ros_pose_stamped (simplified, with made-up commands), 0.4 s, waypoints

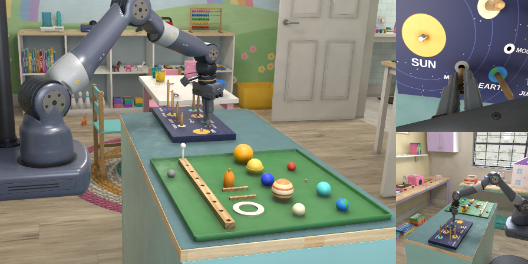R 605 264 64, 9 4 -100, -43 90 0, 8. Base. Camera 104 -1400 523, 26 92 -29, 97 -26 3
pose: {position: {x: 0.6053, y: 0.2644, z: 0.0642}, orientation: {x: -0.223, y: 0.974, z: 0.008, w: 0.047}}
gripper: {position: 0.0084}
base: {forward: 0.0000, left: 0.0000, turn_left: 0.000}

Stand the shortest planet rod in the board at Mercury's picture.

pose: {position: {x: 0.6052, y: 0.2649, z: 0.0602}, orientation: {x: -0.223, y: 0.974, z: 0.008, w: 0.047}}
gripper: {position: 0.0000}
